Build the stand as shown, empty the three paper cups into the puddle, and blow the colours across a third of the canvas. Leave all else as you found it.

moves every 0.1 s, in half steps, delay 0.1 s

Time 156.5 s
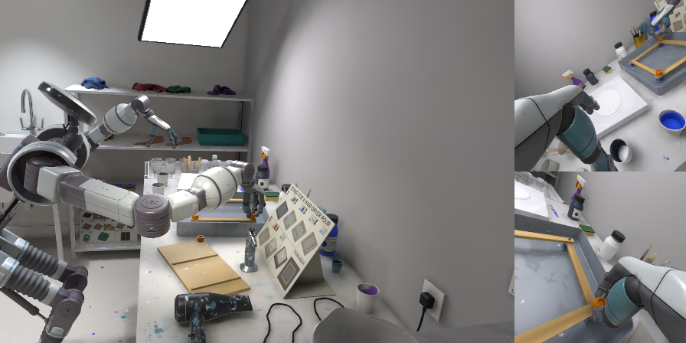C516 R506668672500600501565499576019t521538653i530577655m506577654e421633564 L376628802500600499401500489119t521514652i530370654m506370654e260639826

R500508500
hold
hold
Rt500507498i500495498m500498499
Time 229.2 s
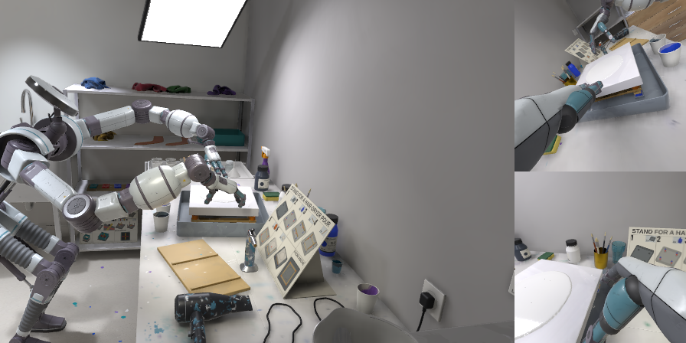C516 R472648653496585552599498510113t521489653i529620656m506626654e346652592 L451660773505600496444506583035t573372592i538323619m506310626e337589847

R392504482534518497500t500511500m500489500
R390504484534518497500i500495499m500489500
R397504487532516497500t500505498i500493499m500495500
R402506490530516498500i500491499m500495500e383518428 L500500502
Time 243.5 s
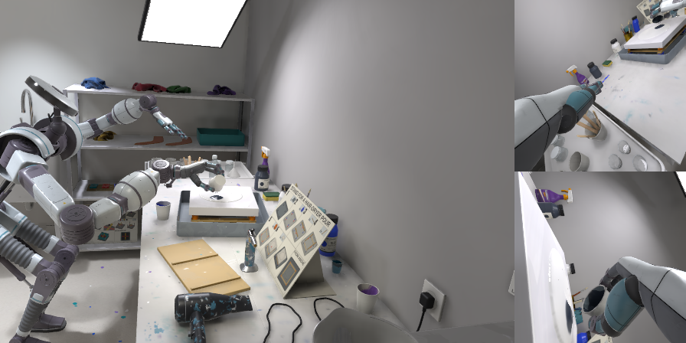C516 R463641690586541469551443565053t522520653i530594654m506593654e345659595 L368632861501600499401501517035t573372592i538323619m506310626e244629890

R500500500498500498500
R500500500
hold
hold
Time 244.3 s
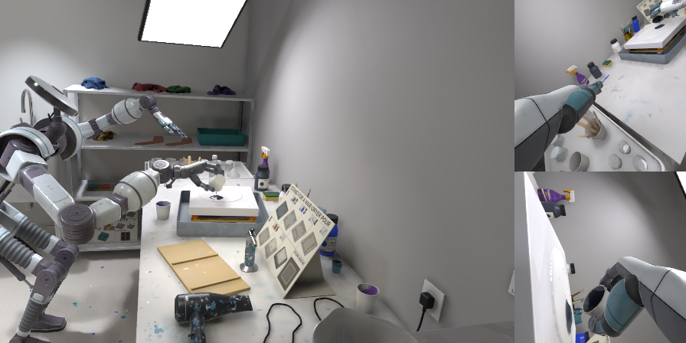C516 R463641691586540469550444566053t522520653i530594654m506593654e345659595 L368632861501600499401501517035t573372592i538323619m506310626e244629890

hold
hold
hold
hold
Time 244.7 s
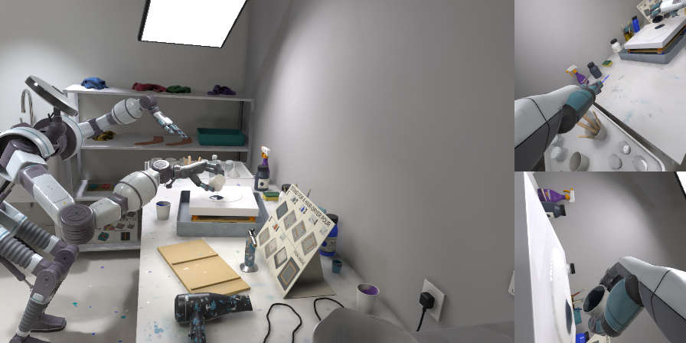C516 R463641691586540469550444566053t522520653i530594654m506593654e345659595 L368632860500600499401501517035t573372592i538323619m506310626e244629890

hold
R500500500502500500500
R501500496509500502500
R502498491516498507500
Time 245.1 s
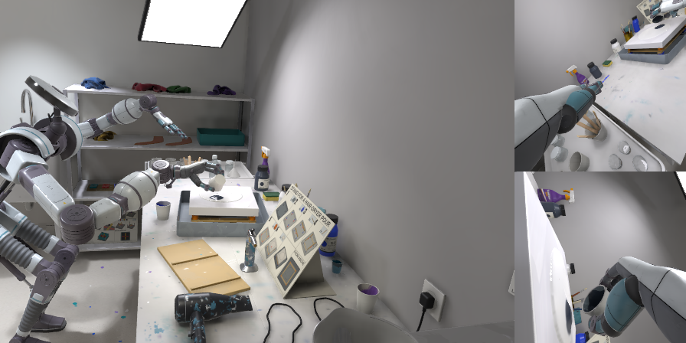C516 R463640691586540469550443565053t522520653i530594654m506593654e345660595 L368632860501600499401501517035t573372592i538323619m506310626e244629890

R503496487524498509500
R505496485533500511500e490504492
R505496485535500513500
R507496482535498511500
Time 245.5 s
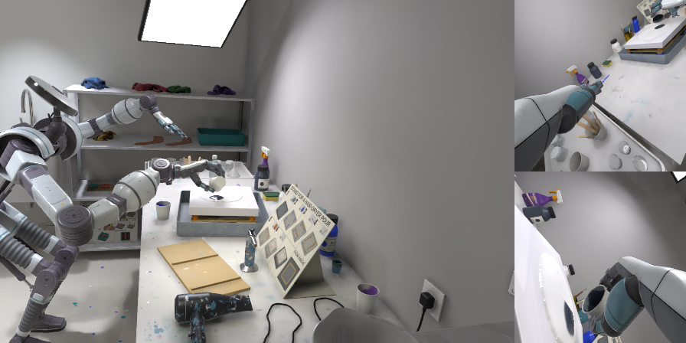C516 R464640688583552479554435553053t522520653i530594654m506593654e343661593 L368632860501600499401501517035t573372592i538323619m506310626e244629890

R507498482535498511500
R507496482535500513500
R505494485535500513500
R505494485535500513500e492504493
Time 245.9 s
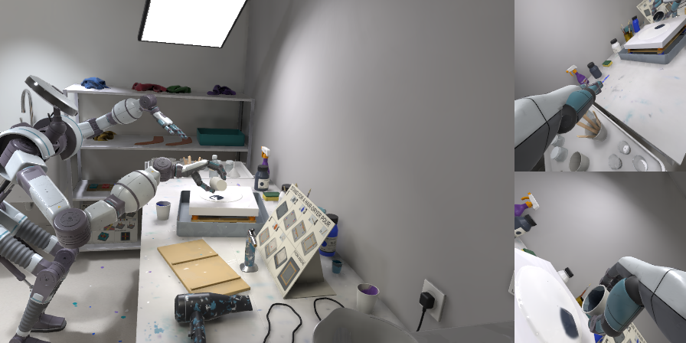C516 R464640686578562493559429537053t522520653i530594654m506593654e341663592 L368632860501600499401501517035t573372592i538323619m506310626e244629890

R505494485533502513500
R505494485533500513500
R505496487535500513500
R505496485535500513500
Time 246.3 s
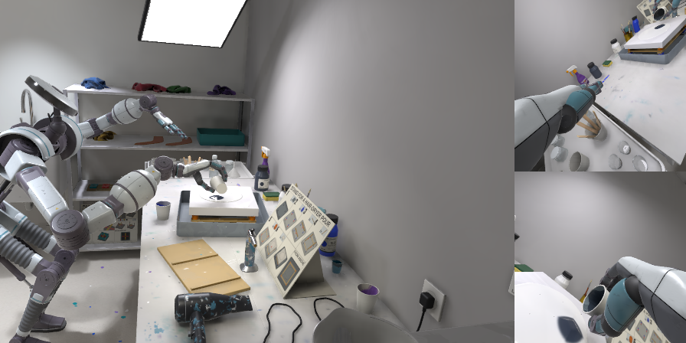C516 R465639683571570512568428516053t522520653i530594654m506593654e339665591 L368632861501600499401501517035t573372592i538323619m506310626e244629890

R503496487533500513500
R503494487533500513500e493508497
R502496491535500513500e494510499
R499498496533500513500e492514502
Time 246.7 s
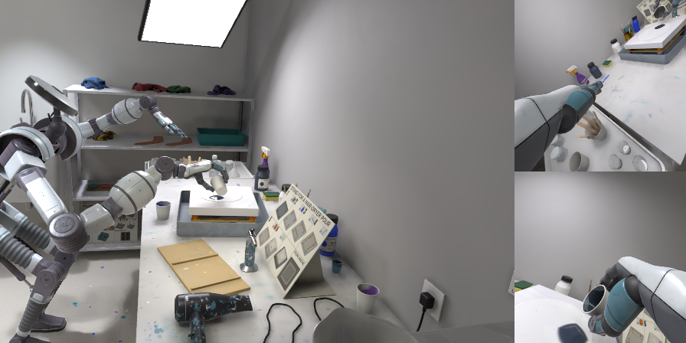C516 R466638681564571531575434498053t522520653i530594654m506593654e337667591 L368632860501600499401501517035t573372592i538323619m506310626e244629890

R482498520529500510500
R463500549524500509500
R448504574520500510500e505536532
R440502586518500508500e508536537
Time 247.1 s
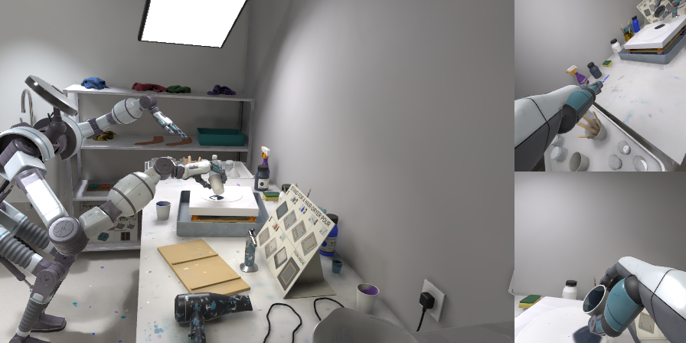C516 R462638686558568545580441486053t522520653i530594654m506593654e337672593 L368632860501600499401501517035t573372592i538323619m506310626e244629890

R437502589518500507500e509538543
R438504586518498507500
R438506586518498508500
R438504586518498508500
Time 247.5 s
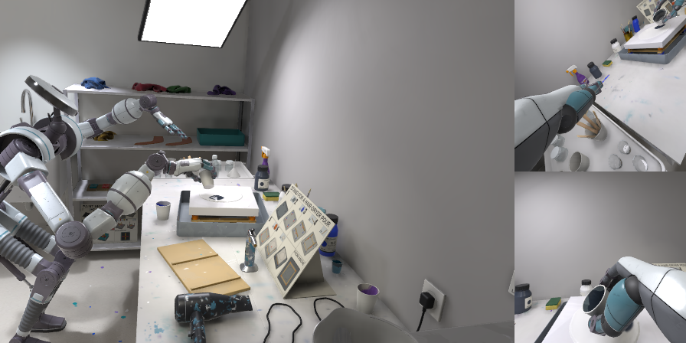C516 R448638705554564554583448479053t522520653i530594654m506593654e338680603 L368632861500600499401501517035t573372592i538323619m506310626e244629890

R437504589516498509500e513536561
R439504588516498509500e513534563
R439504588518498508500e508536568
R439504588518498508500e505540574
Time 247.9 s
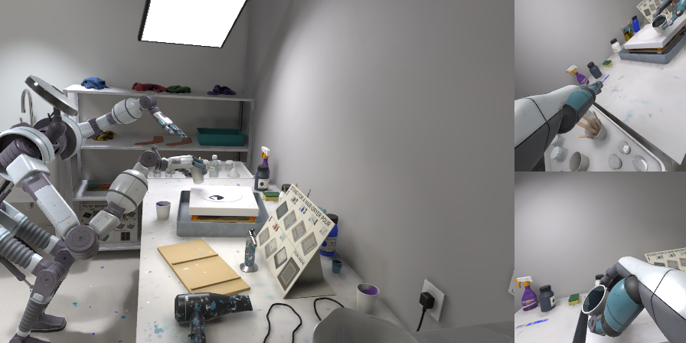C516 R433639727549559564586458472053t522520653i530594654m506593654e341691620 L368632860500600499401501517035t573372592i538323619m506310626e244629890

R436504587518498507500e502538577
R436504587516498507500e500538580
R438504586516500509500e497536584
R439504588518500508500e494536587
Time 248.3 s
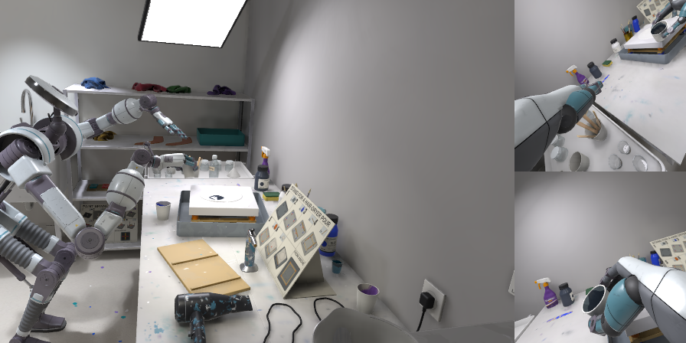C516 R419640746546553572589466468053t522520653i530594654m506593654e341699637 L368632860500600499401501517035t573372592i538323619m506310626e244629890

R439504588518498507500e490534588
R437504589518498507500e498518570
R437504589518498508500e520486539
R438504586518498508500e524480536
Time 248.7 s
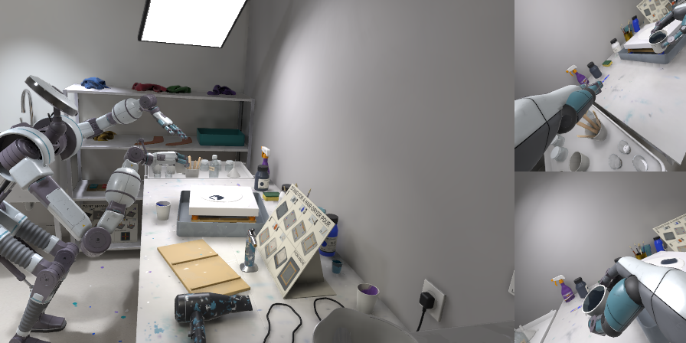C516 R406640765543545579590476465053t522520653i530594654m506593654e341703652 L368632861500600499401501517035t573372592i538323619m506310626e244629890

R438506586516498509500e505504562
R439506588516498509500e485522585
R437506589518498508500e474528591
R438506586518498508500e467528589
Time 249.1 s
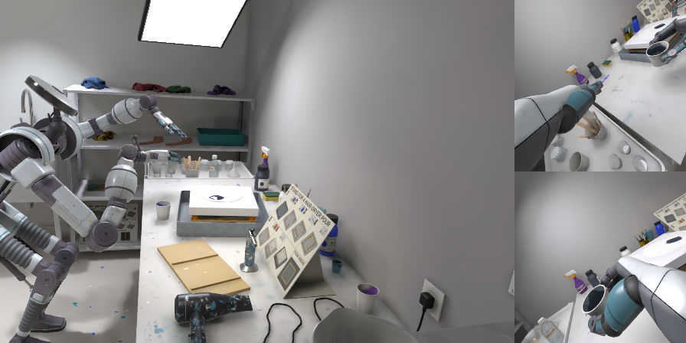C516 R394641782540538584592485463053t522520653i530594654m506593654e341704663 L368632860500600499401501517035t573372592i538323619m506310626e244629890

R441518582520498508500e455534579
R445532577520498508500e446538562
R456562562514498507500e441542531
R468582543e445540501
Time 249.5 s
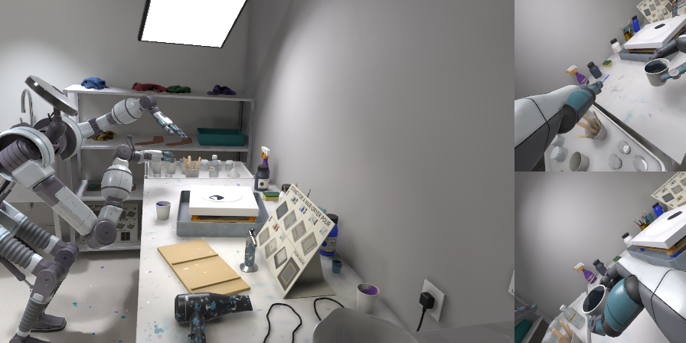C516 R381645800537528589593496463053t522520653i530594654m506593654e332711680 L368632860500600499401501517035t573372592i538323619m506310626e244629890

R484600522e449540472
R495606507e454538456
R500600500e460532455
R500582498e466524464
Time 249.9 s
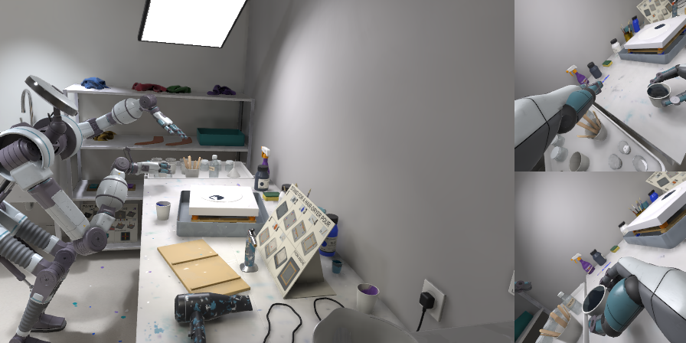C516 R377664806536526590593498463053t522520653i530594654m506593654e321719676 L368632860501600499401501517035t573372592i538323619m506310626e244629890

R500552500e479514478
R500522500e490506490
R500506500e497502496
Re500500498
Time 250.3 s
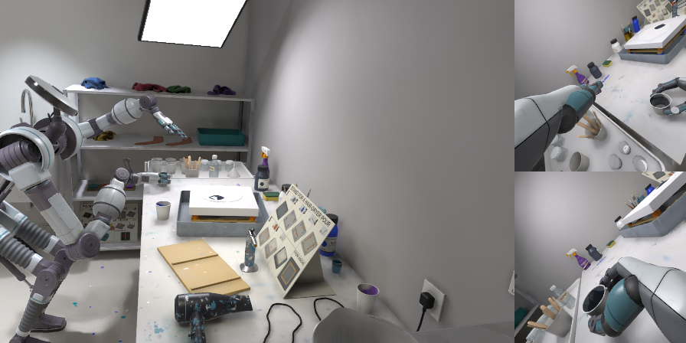C516 R376676806536526590593498463053t522520653i530594654m506593654e316723671 L368632860501600499401501517035t573372592i538323619m506310626e244629890

hold
hold
hold
hold
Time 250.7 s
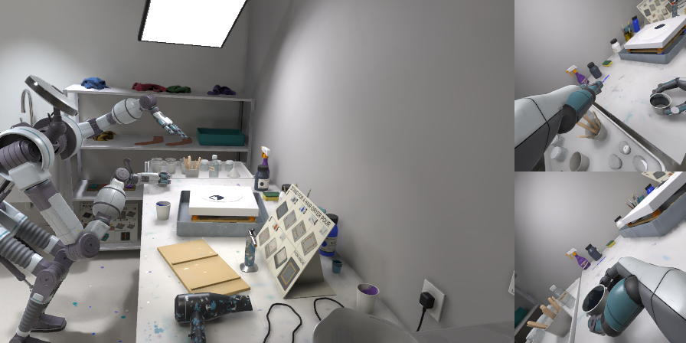C516 R376677806536526590593498463053t523520653i530594654m506593654e316723671 L368632860501600499401501517035t573372592i538323619m506310626e244629890

Rt499505500
hold
hold
Rt499502500i500498500m500499500
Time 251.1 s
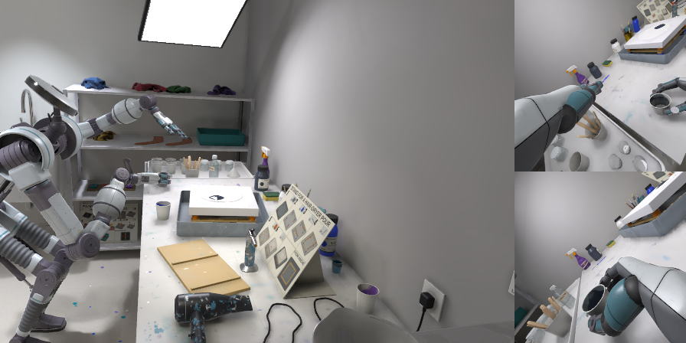C516 R376677806536526590593498463053t523520653i530594654m506593654e316723671 L368632860501600499401501517035t573372592i538323619m506310626e244629890

Rt500500499i500499500m500499500
Rt500499500i500501500m500501500
Rt500499500
Rt500499500i500501500m500502500
